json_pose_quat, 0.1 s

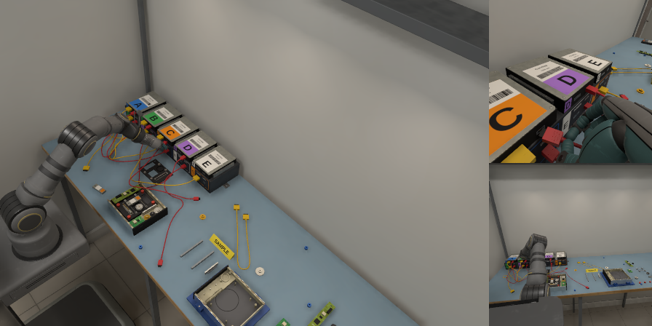R 629 95 77, 56 18 -81, 20 -98 -8, 0, tips 15 35 91, 15 47 92, 5 38 53. Base. Camera -49 -870 1203, 55 43 -72, 69 -72 10
{"arm": {"position": [0.629, 0.095, 0.077], "rotation": [0.069, -0.947, -0.085, -0.301], "gripper": 0.000, "thumb": [0.015, 0.035, 0.091], "index": [0.015, 0.047, 0.092], "middle": [0.005, 0.038, 0.053]}, "base": [0.000, 0.000, 0.000]}

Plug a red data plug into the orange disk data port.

{"arm": {"position": [0.633, 0.094, 0.078], "rotation": [0.066, -0.948, -0.076, -0.301], "thumb": [0.016, 0.043, 0.086], "index": [0.017, 0.039, 0.088]}}
